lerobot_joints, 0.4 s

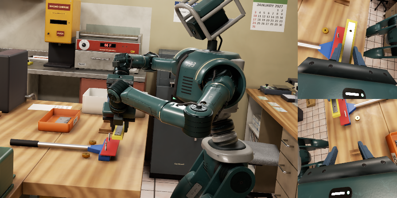R joints 81 67 -77 129 -75 57 -23, 371 -119 137, 10 65 -75, 99 -16 0, 64. L joints 61 62 -60 114 -68 74 -54, 386 152 94, -11 -65 -76, -99 17 1, 35. Torso joints 385. Base. Camera 565 1830 518, -16 -97 -18, -99 15 7
{"right_j1.pos": 80.9, "right_j2.pos": 67.1, "right_j3.pos": -76.9, "right_j4.pos": 128.7, "right_j5.pos": -74.5, "right_j6.pos": 57.2, "right_j7.pos": -23.1, "right_grip.pos": 58, "left_j1.pos": 60.8, "left_j2.pos": 61.7, "left_j3.pos": -60.2, "left_j4.pos": 114.0, "left_j5.pos": -68.2, "left_j6.pos": 73.5, "left_j7.pos": -53.9, "left_grip.pos": 31, "t1.pos": 385.2, "forward.pos": 0.0, "left.pos": 0.0, "turn_left.pos": 0.0}

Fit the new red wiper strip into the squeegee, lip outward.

{"right_j1.pos": 80.9, "right_j2.pos": 67.1, "right_j3.pos": -76.9, "right_j4.pos": 128.7, "right_j5.pos": -74.6, "right_j6.pos": 57.2, "right_j7.pos": -23.1, "right_grip.pos": 58, "left_j1.pos": 61.8, "left_j2.pos": 57.7, "left_j3.pos": -60.6, "left_j4.pos": 108.1, "left_j5.pos": -69.0, "left_j6.pos": 75.1, "left_j7.pos": -55.7, "left_grip.pos": 23, "t1.pos": 385.2, "forward.pos": -0.3, "left.pos": -0.2, "turn_left.pos": 0.0}
